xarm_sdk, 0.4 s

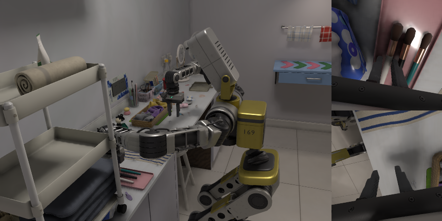R 354 -143 883, 0 0 -100, 100 -1 0, 36. L 451 342 785, 0 1 -100, -4 -100 -1, 20. Base. Camera -159 1219 1492, 35 -86 -37, -93 -36 -6
right.set_servo_cartesian([353.5, -142.6, 883.3, -179.8, 0.0, 89.4])
right.set_gripper_position(278)
left.set_servo_cartesian([451.2, 342.0, 784.7, -179.2, 0.3, -2.3])
left.set_gripper_position(156)
base.move(0.0, 0.0, 0.0)

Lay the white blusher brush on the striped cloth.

right.set_servo_cartesian([353.5, -142.6, 883.0, -179.8, 0.0, 89.5])
left.set_servo_cartesian([450.7, 341.9, 778.2, -179.9, 0.0, -2.3])
